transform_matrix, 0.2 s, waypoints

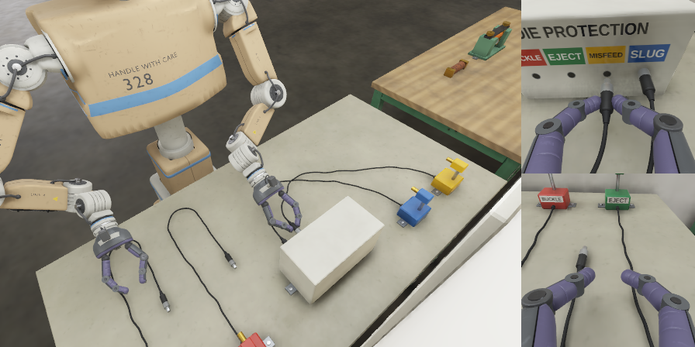R 410 -325 50, 91 -5 -42, -6 -100 0, 28, tips 0 -22 146, 0 22 146. L 540 88 59, 90 1 -44, 1 -100 0, 9, tips 0 11 145, 0 -14 146. Base. Camera 848 -227 775, -54 38 -75, 61 79 -4
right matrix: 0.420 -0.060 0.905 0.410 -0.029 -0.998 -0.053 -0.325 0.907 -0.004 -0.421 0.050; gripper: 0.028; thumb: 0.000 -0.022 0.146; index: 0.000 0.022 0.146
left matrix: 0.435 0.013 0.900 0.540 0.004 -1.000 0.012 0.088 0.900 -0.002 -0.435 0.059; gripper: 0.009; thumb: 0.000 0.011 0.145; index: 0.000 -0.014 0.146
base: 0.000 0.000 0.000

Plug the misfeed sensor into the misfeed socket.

right matrix: 0.420 -0.060 0.906 0.410 -0.028 -0.998 -0.053 -0.325 0.907 -0.003 -0.421 0.050; thumb: 0.000 -0.023 0.146; index: 0.000 0.022 0.147
left matrix: 0.435 0.013 0.900 0.539 0.004 -1.000 0.012 0.090 0.900 -0.002 -0.435 0.060; gripper: 0.000; thumb: 0.000 -0.005 0.138; index: 0.000 0.012 0.133
